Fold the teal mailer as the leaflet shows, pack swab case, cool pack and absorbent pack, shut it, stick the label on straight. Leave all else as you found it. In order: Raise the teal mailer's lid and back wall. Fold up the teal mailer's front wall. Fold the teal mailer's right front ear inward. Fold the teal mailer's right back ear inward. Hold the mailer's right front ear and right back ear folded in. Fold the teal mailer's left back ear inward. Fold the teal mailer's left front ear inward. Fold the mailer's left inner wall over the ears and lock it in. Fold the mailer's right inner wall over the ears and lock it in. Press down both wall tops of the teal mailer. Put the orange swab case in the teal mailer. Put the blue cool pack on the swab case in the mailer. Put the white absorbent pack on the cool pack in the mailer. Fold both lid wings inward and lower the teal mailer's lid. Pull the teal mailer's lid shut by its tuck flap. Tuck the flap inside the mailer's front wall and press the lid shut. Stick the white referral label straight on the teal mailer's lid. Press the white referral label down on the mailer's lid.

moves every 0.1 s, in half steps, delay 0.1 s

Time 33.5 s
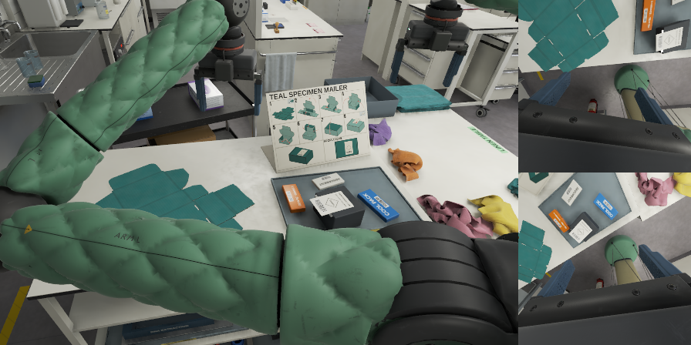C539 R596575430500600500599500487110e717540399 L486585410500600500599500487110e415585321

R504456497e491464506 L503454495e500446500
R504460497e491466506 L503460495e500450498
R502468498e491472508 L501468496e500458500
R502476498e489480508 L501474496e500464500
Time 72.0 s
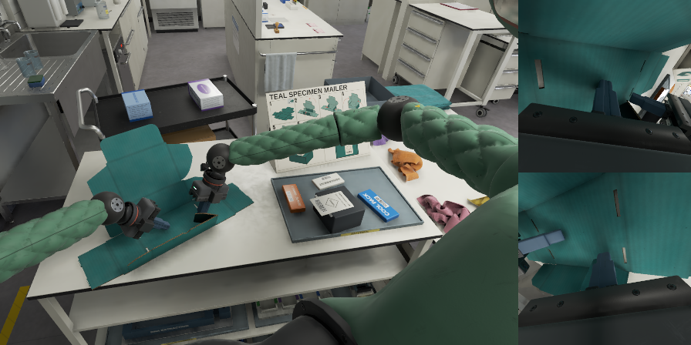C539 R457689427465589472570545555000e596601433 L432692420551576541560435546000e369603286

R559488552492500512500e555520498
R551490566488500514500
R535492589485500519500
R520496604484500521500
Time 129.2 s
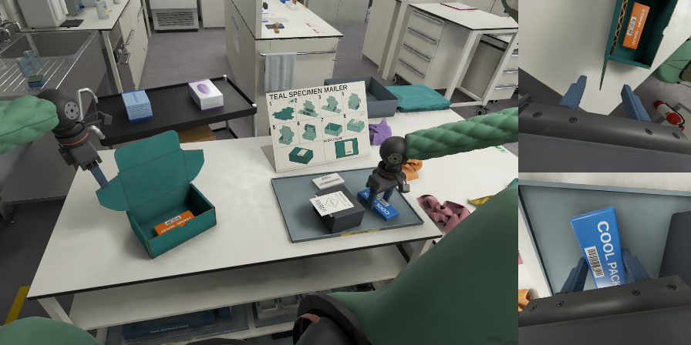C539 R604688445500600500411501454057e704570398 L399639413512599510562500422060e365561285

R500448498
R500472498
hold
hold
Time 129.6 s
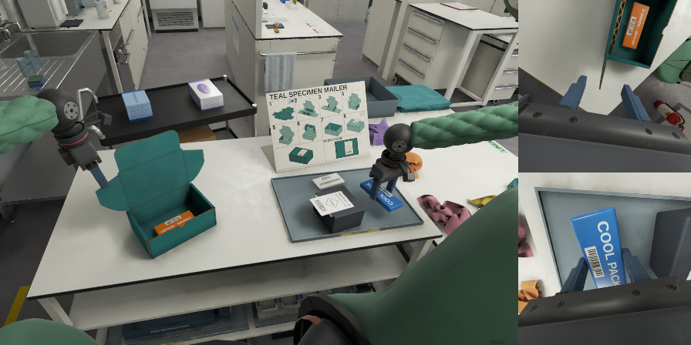C539 R603678444500600500411501454057e707568395 L399639412512599510562500422060e365561285

hold
hold
R497446496500502502500e500484502
R485404495500504502500e500474498
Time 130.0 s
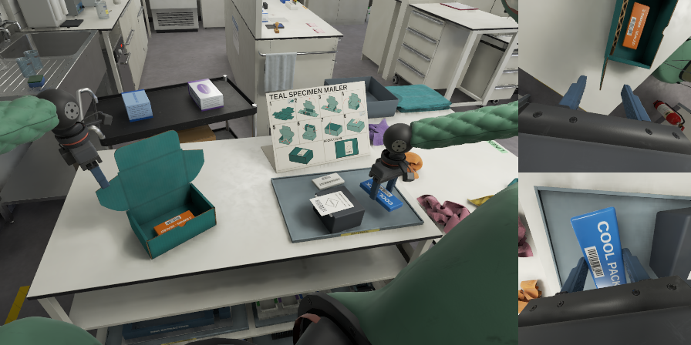C539 R603678445500600500411501454057e707568395 L399639413512599510562500422060e365561285

R444406494500516500500e467470533
R399442491500530498500
R364470493500538498500
R354490493500542500500e380494600
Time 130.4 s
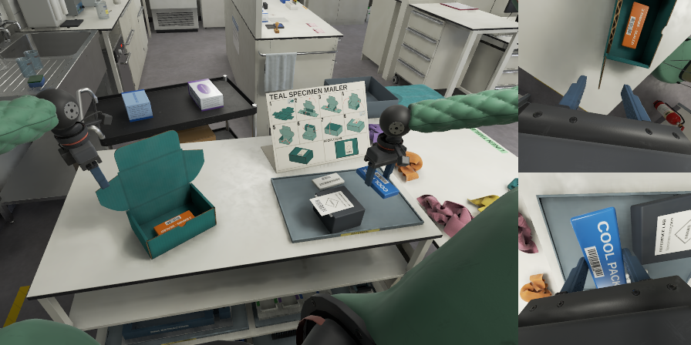C539 R593662444500600501407500464057e703563399 L399638412512599510563500422060e365561285

R356498493500544502500e370492596
R358496490500544502500e370498588 Le504506511
R357492486500542502500e361498581
R363498487500542500500e361512571
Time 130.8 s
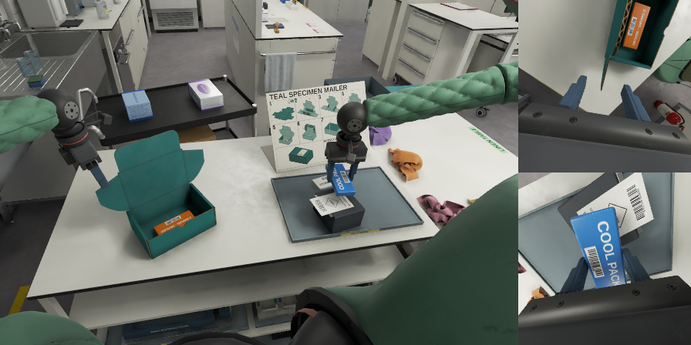C539 R563662443500600500400500495057e679560418 L398639413512599510562500422060e365560285

R360490490500542500500e357506564
R360500490500542500500e358512555
R358496492500542502500e352516546
R358498492500544502500e352518538
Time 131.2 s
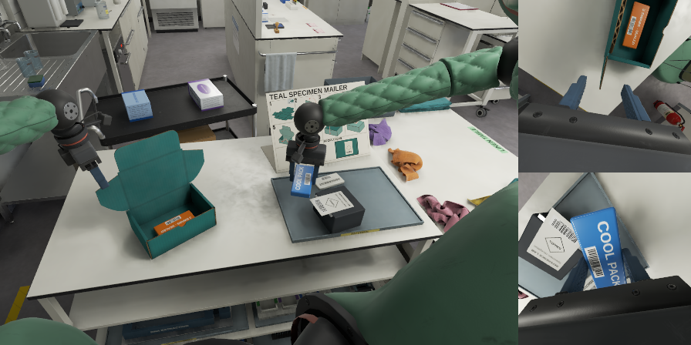C539 R533662441501600500403501525057e651561431 L398639412512599510562500422060e365561284

R362498491502544502500e357518529
R358494492502544502500e351520522
R362496491500542502500e354520513
R362498490500542502500e353524507
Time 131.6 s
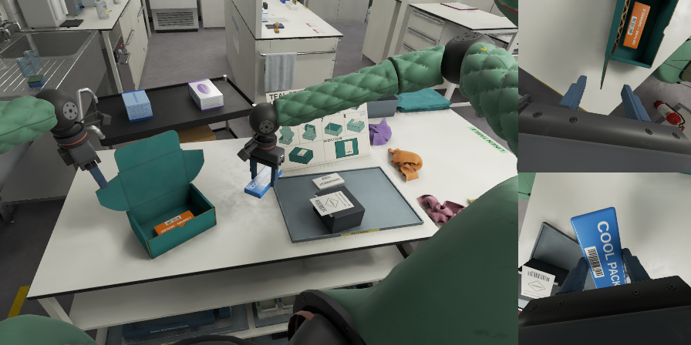C539 R503662440501600500416500554057e623563437 L398639413512599510562500422060e365560284

R365496487500538500500e355522499
R370500480500532500500e358526490
R378504468502522502500e365532485
R390506456502514502500e380528480
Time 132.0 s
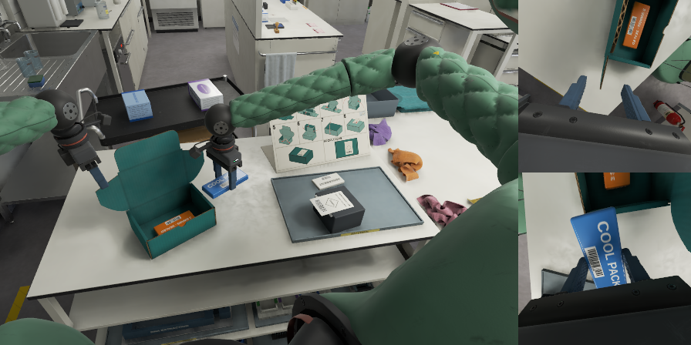C539 R474662437501600499433501574057e594566437 L398639412512599510562500422060e365561284

R396510446e383532475
R397508442e382532469
R399514440e385536465
R406508444e391528462
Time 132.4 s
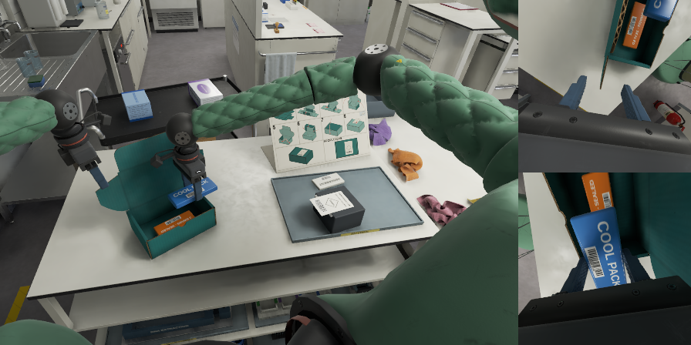C539 R451665427501600500438500579057e572570433 L398639412512599510562500422060e365561284

R444508464e430526473
Re467516486
R504498501
R506494501
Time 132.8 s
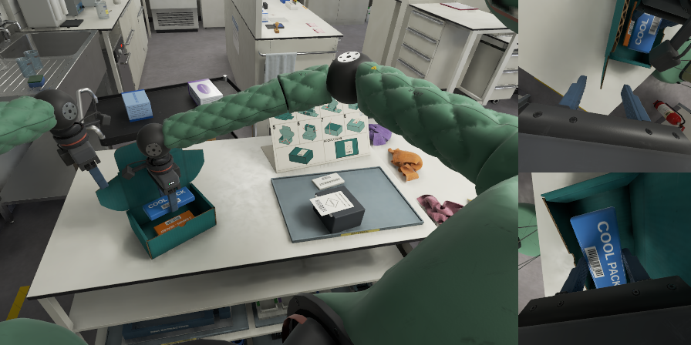C539 R438667420501600500438500579057e559573428 L398639412512599510562500422060e365560285

hold
hold
hold
R504498499
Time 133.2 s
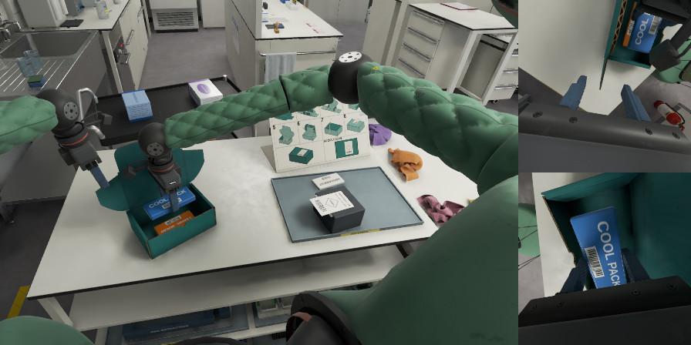C539 R438667420500600500438500578057e559573428 L398639412512599510562500422060e365560285

hold
hold
hold
hold
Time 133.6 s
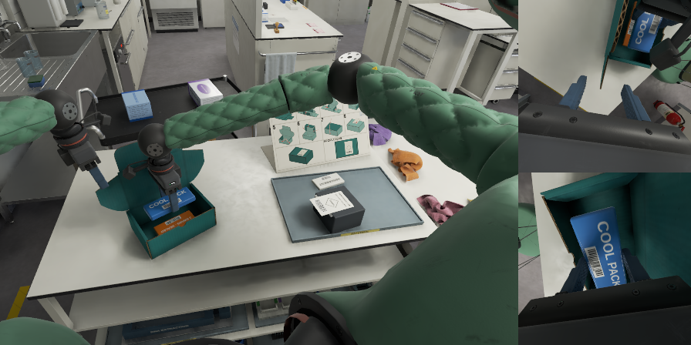C539 R438667420500600500438500578057e559573429 L398639412512599510563500422060e365560285

R504526499
R502558500
R502578498e475558484
R502570498e477552484
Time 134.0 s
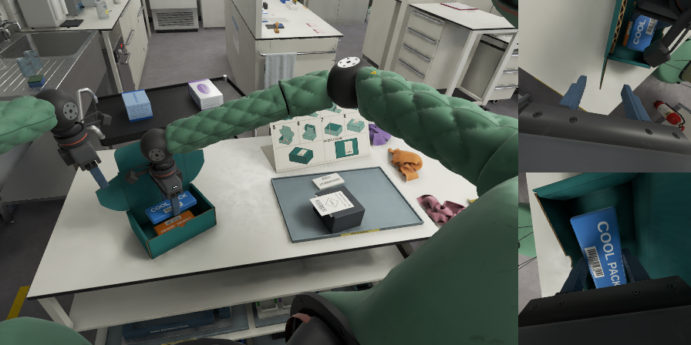C539 R438673420500600500438500578057e559577428 L398639412512599510562500422060e365560285

R504552499e479544486
R504534499e481536487
R504514499e482526489
Re484520491
